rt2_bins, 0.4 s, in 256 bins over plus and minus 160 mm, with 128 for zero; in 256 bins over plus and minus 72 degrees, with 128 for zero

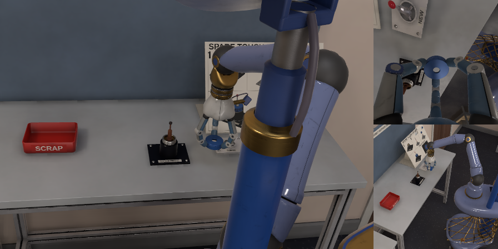R 470 -227 98, 1 1 -100, -82 58 0, 45, tips 0 -29 145, 27 16 146, -27 15 146. Camera -299 423 792, 68 -49 -54, -54 -84 8

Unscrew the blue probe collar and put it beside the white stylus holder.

0 126 126 79 128 128 128 202 128 128 128 128 128 128 128 128 128
